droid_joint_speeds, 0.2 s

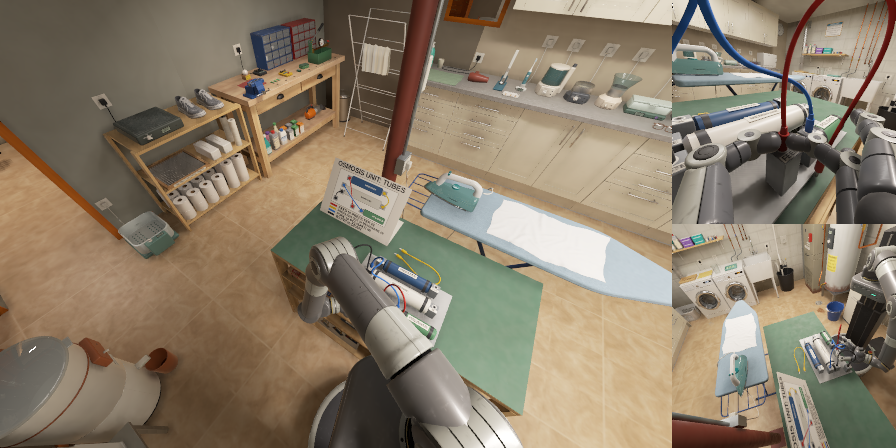R joints -48 90 9 86 151 -120 128, 444 138 81, 47 -88 -4, -88 -48 4, 5, tips 0 -16 157, 30 95 176, 0 12 160, -30 95 176. Torso joints 931. Base. Camera 11 181 996, 61 21 -76, 33 -95 0

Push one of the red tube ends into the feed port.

[0.00, -0.02, 0.00, 0.02, 0.00, 0.00, 0.00, 1.00, 0.000, -0.006, 0.004, 0.000, 0.005, -0.003, 0.000, 0.008, 0.005, 0.000, 0.000, 0.000, -0.001, 0.000, 0.000, 0.00]
